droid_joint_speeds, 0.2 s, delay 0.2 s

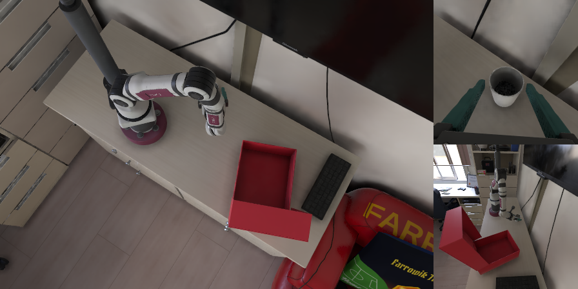R joints 30 48 130 -95 -63 -160, 277 49 803, 13 79 -60, 99 -16 0, 76. Camera 155 -516 2006, 7 28 -96, 97 -25 0

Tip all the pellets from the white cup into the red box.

[-0.07, 0.03, 0.01, 0.08, 0.02, -0.09, 0.15]
